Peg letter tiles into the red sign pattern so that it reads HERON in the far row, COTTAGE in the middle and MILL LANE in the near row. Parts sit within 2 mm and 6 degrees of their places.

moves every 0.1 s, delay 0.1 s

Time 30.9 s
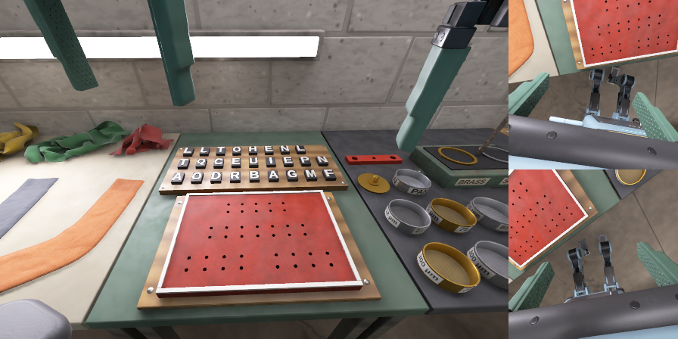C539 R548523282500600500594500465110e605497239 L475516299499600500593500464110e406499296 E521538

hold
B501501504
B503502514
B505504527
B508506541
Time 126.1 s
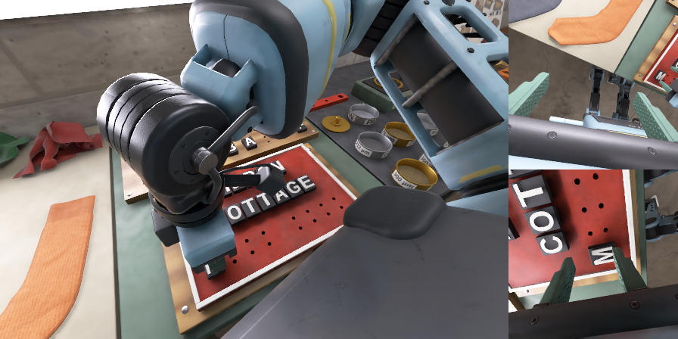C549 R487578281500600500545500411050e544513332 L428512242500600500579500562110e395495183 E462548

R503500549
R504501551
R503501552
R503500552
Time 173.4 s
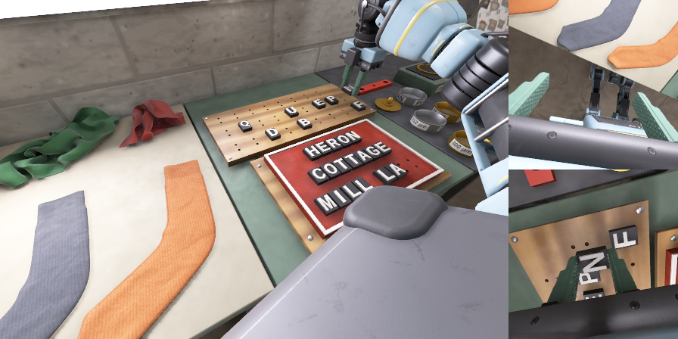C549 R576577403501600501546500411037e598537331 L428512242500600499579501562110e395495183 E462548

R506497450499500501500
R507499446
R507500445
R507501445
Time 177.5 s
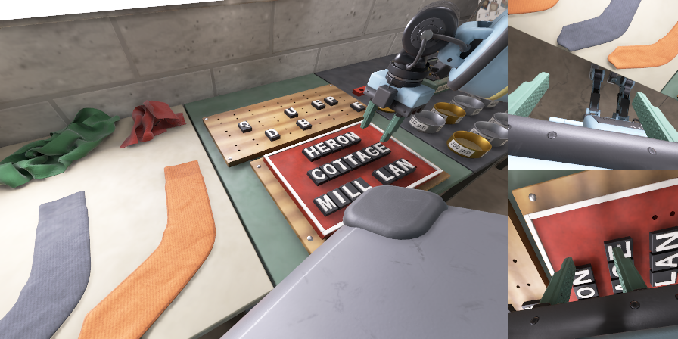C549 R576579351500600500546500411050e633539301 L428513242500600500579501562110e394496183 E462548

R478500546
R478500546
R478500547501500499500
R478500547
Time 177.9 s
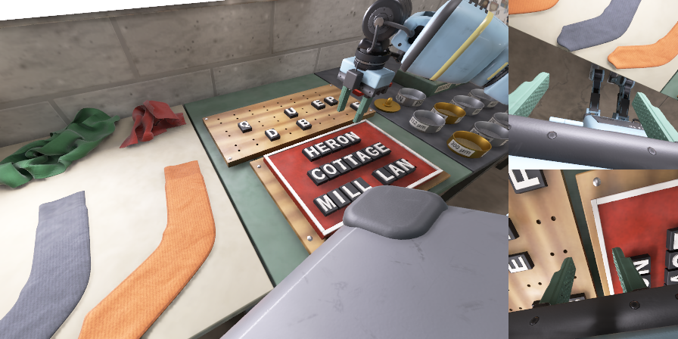C549 R565579373500600499546499411050e620540317 L428513242500600500579501562110e394495183 E462548

R479500546e460499528
R481501541501501500500e462496524
R484502535
R489505526
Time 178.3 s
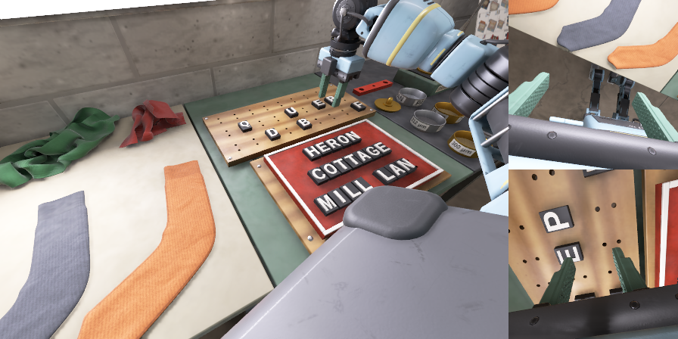C549 R556579390500600499546499411050e602539329 L428512242500600500579501562110e394495183 E462548

R493507518
R497506509
hold
hold
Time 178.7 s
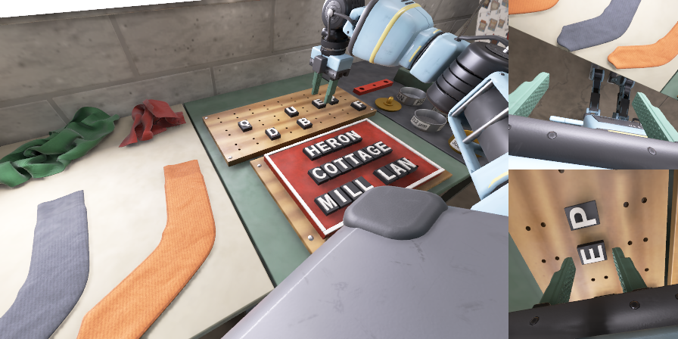C549 R553581398500600500546500411050e594539333 L428512242500600500579501562110e395495183 E462548

hold
R500506501
R500511501
R500513500
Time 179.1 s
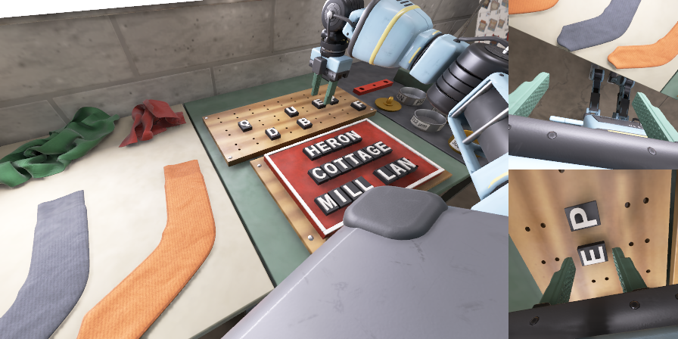C549 R553582398500600500545500411050e594539333 L428512242500600500579501562110e395495183 E462548

R500510500
R500506500
R500503500500500500460
R500502500500500500460
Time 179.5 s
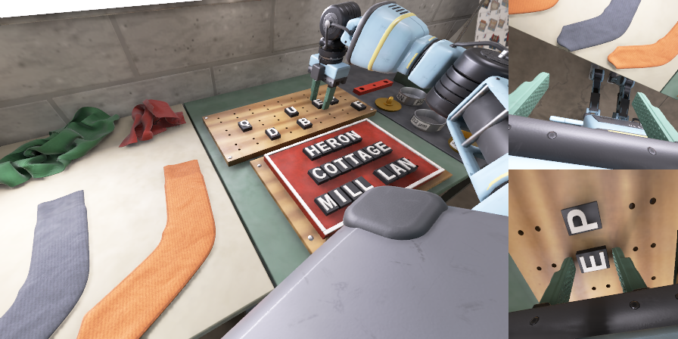C549 R553586398500600500545500411050e594541333 L428512242500600500579501562110e395495183 E462548

R500501500500500500460
hold
hold
hold
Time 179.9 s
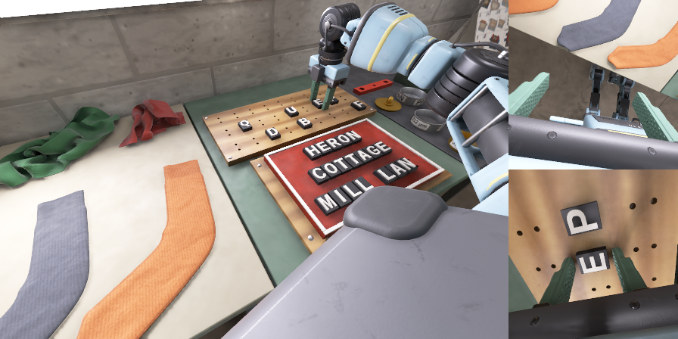C549 R552586398500600500545500411046e594541333 L428512242500600500579501562110e395495183 E462548

R500498500500500500461
R500491500
R501485499
R503482495
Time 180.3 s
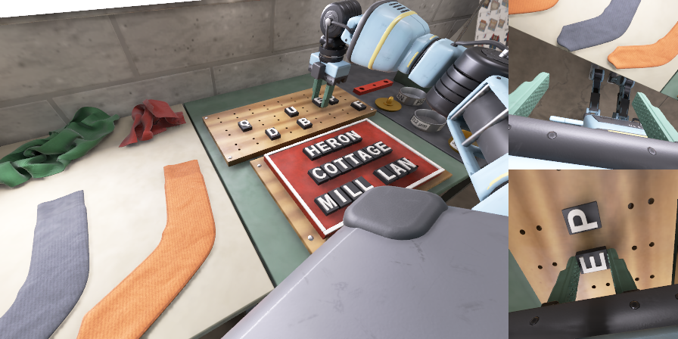C549 R553584398500600500545500411037e594540333 L428512242500600500579501562110e395495183 E462548

R506483490
R511485481
R517488472
R522492464
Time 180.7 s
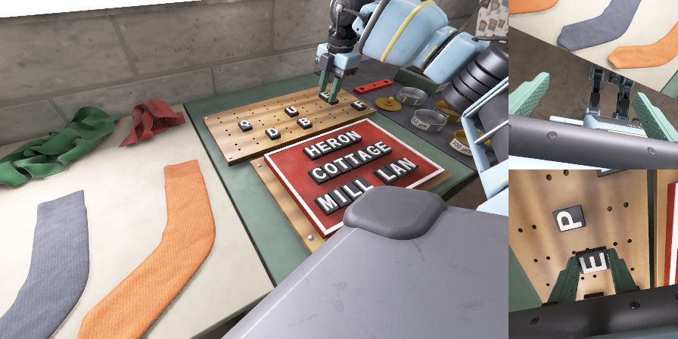C549 R556577392500600501546500411037e599539331 L428512242500600500579501562110e395495183 E462548

R525496458
R527499456
R527500455
R527500455
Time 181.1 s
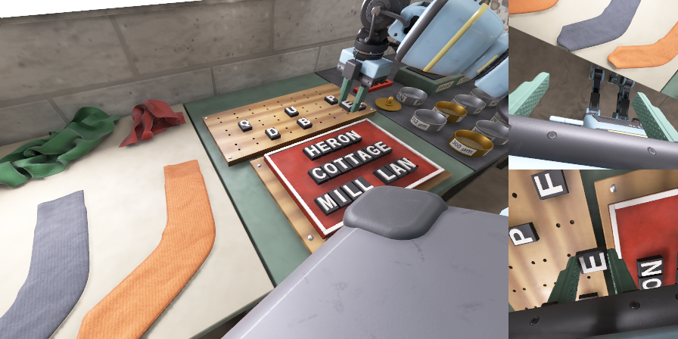C549 R566575377500600501546501411037e616539320 L428512242500600500579500562110e395495183 E462548

R527500455
R527500455
R527500456
R527500456e526502457
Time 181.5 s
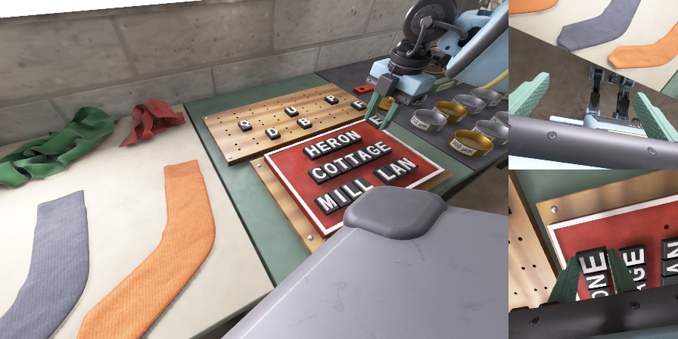C549 R579575355500600501546501411037e631539304 L428512242500600500579500562110e395495183 E462548

R526501456e523504455
R523503460499499501500e519501456
R520506467e514494460
R515507476499500500500
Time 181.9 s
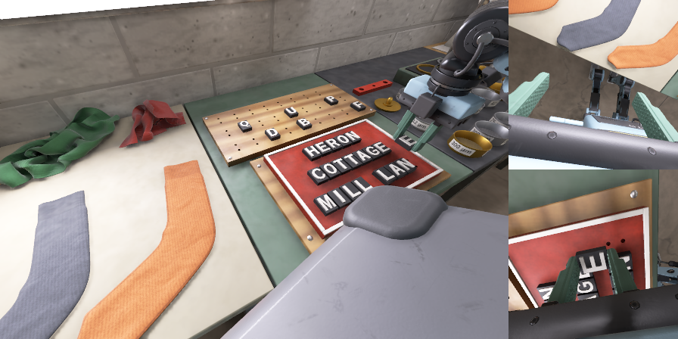C549 R590577338500600501546501411037e641540285 L428513242500600500579500562110e394496183 E462548

R510508484
R505505492
hold
hold
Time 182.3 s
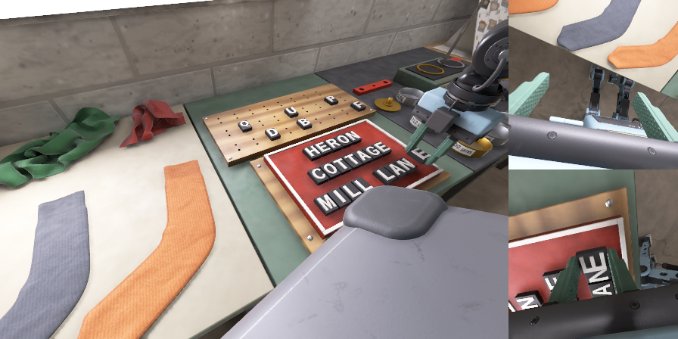C549 R594580332500600500546500411037e644538275 L428512242500600500579501562110e394495183 E462548

hold
R500504501
R500508501500499500500
R500509501
R500508500
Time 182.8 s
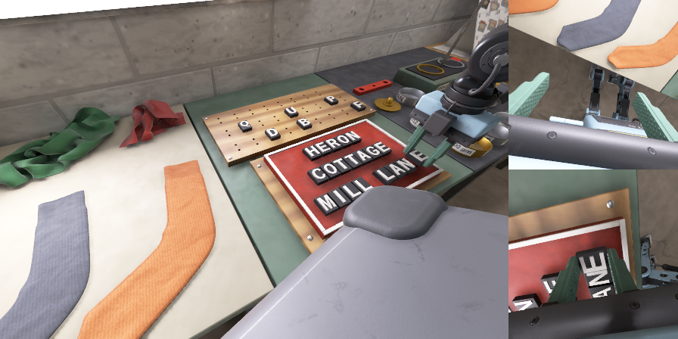C549 R594582332500600500547500412037e644538275 L428512242500600500579501562110e394495183 E462548

R500508500
R500507500
R500505500
hold
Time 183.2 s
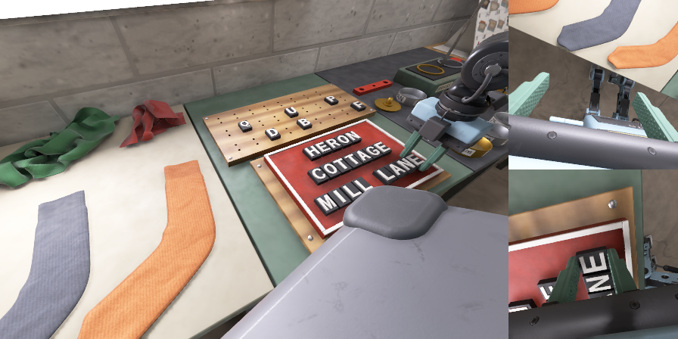C549 R594585332500600500547500412037e645538274 L428512242500600500579501562110e395495183 E462548

hold
R501501500500500500513
hold
R500499500
R500496500
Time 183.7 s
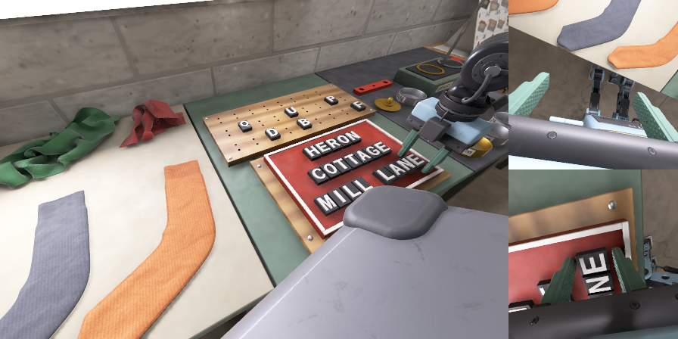C549 R594585332500600500547500412050e645538274 L428512242500600500579501562110e394495183 E462548

R500490500
R499483502
R494474512
R489468523500500500540e491490530
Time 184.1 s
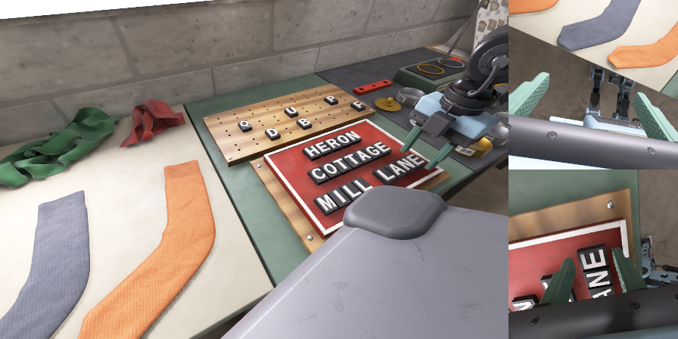C549 R594581333500600500547500412050e644537275 L428512242500600500579501562110e394495183 E462548

R485464529500500500540e487484536
R485464529500500500540e485485536
R488470524500500500540e486489530
R491479517500501500528e489492521
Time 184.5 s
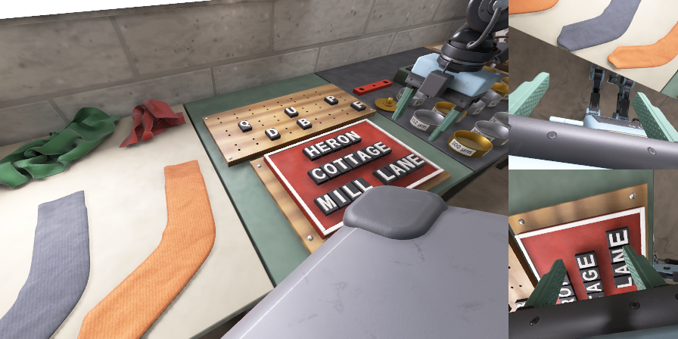C549 R588566343500600500547500412082e639532289 L428512242500600499579501562110e395495183 E462548

R496489509
hold
R500500500
hold
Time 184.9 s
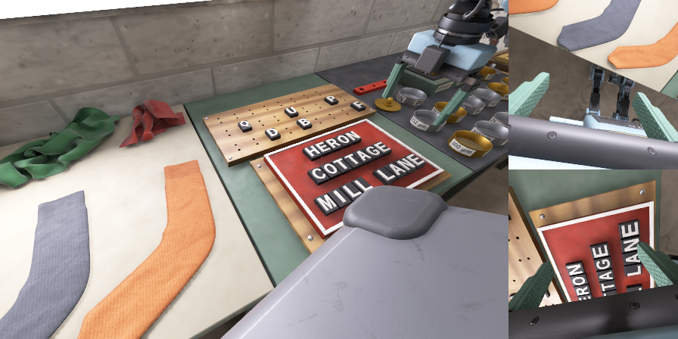C549 R586560348500600500546500411110e636530295 L428512242500600499579501562110e395495183 E462548

R500500500
hold
hold
hold
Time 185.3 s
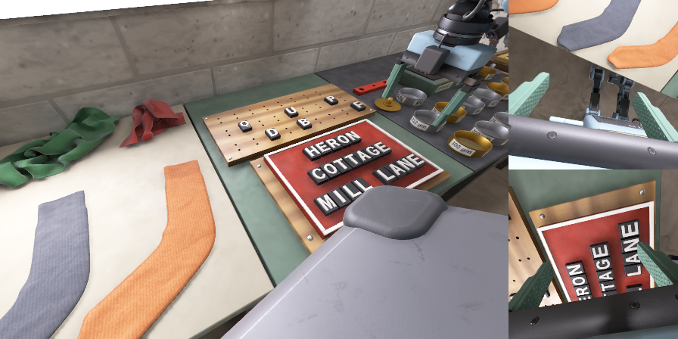C549 R586560348500600500546500411110e636530295 L428512242500600500579501562110e394495183 E462548

hold
hold
hold
hold
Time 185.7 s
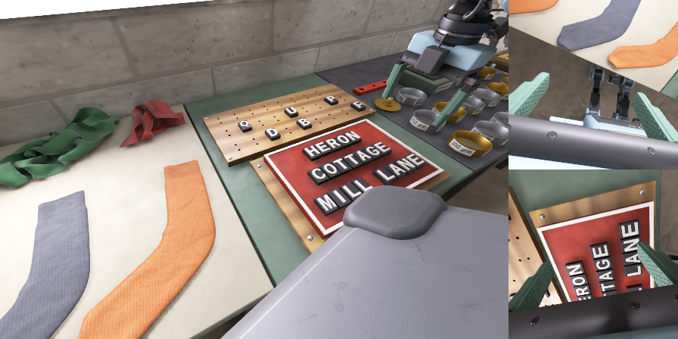C549 R586560348500600500546500411110e636530295 L428512242500600500579501562110e394495183 E462548

done
